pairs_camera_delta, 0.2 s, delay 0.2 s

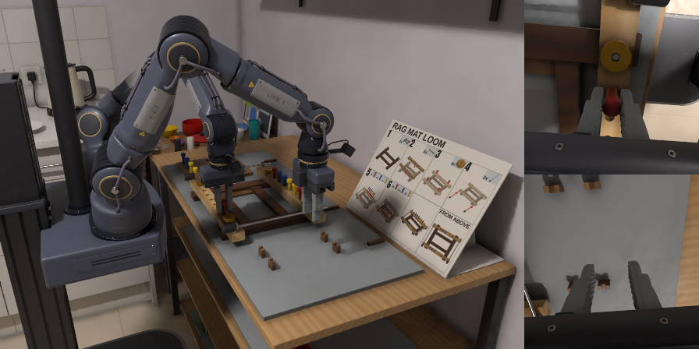R 116 88 1078, 2 93 38, 41 34 -85, 35. L -105 88 1274, 1 93 38, -92 16 -37, 17. Base. Camera 645, -1 -93 -38

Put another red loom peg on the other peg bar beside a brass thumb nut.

R: position x=+0 y=+0 z=+0 | L: position x=+0 y=+8 z=+3 grip=-4 | base forward=+0 left=+0 turn_left=+0.0
